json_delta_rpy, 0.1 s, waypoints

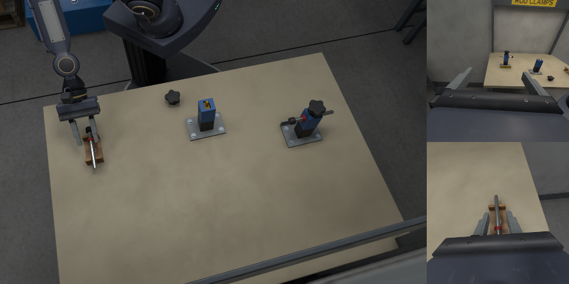R 133 -643 67, 52 -52 -67, -71 -71 0, 38. L 337 230 326, 69 -71 -16, -72 -69 -4, 110. Base. Camera 647 -891 1074, -17 39 -90, 87 50 5

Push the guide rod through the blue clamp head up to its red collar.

{"right": {"position": {"x": 0.7, "y": -0.7, "z": -3.5}}, "left": {"position": {"x": -0.2, "y": -0.1, "z": 0.1}}, "base": {"forward": 0.0, "left": 0.1, "turn_left": 0.0}}
